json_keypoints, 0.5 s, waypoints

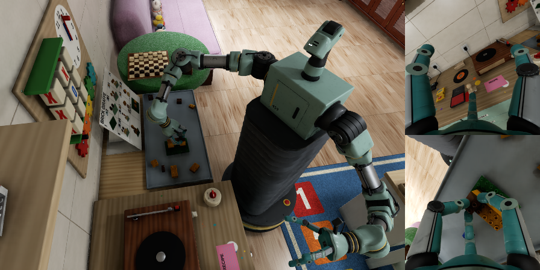R 434 -336 90, -40 19 -90, 85 -28 -44, 24, tips 0 -15 142, 23 5 145, -22 2 145. L 449 379 348, 84 -53 -7, -53 -85 3, 142, tips 0 82 147, 71 -41 147, -71 -41 147. Base. Camera 802 335 1138, -36 -47 -80, -82 57 3
{"right": {"points": [482.7, -358.6, 197.5, 415.7, -330.0, 99.6, 452.9, -342.3, 80.3], "thumb": [0.0, -14.5, 142.2], "index": [22.7, 5.4, 145.4], "middle": [-21.6, 2.3, 145.0]}, "left": {"points": [348.0, 442.6, 356.3, 406.2, 310.2, 350.0, 492.3, 447.4, 345.3], "thumb": [0.0, 82.0, 146.6], "index": [71.1, -41.0, 146.5], "middle": [-71.1, -41.0, 146.5]}, "base": [0.0, 0.0, 0.000]}

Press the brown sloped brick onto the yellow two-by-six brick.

{"right": {"points": [482.0, -360.0, 227.7, 403.8, -327.7, 135.7, 463.5, -347.3, 104.8], "thumb": [0.0, -31.4, 145.9], "index": [30.1, 16.1, 146.6], "middle": [-30.0, 15.6, 145.8]}, "left": {"points": [348.0, 442.6, 356.3, 406.3, 310.2, 349.9, 492.3, 447.5, 345.4]}, "base": [0.1, 0.0, 0.000]}
